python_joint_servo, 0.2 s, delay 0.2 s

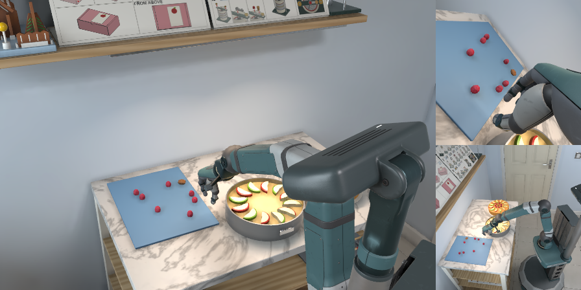R joints 17 5 114 21 -7, 562 -142 90, 4 -9 -100, 98 -20 6, 15, tips 15 26 124, 15 68 125, 6 44 74. Torso joints 470. Base. Camera -200 635 894, 59 -63 -50, -72 -69 1
arm.servo_j([0.297, 0.088, 1.982, 0.363, -0.117])
arm.gripper.move(0.015)
arm.move_thumb(0.015, 0.026, 0.124)
arm.move_index(0.015, 0.068, 0.125)
arm.move_middle(0.006, 0.044, 0.074)
torso.move(0.470)
base.move(0.000, 0.000, 0.000)

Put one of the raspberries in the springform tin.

arm.servo_j([0.194, 0.229, 1.868, 0.360, -0.313])
arm.gripper.move(0.017)
arm.move_thumb(0.015, 0.025, 0.124)
arm.move_index(0.015, 0.069, 0.125)
arm.move_middle(0.006, 0.044, 0.075)
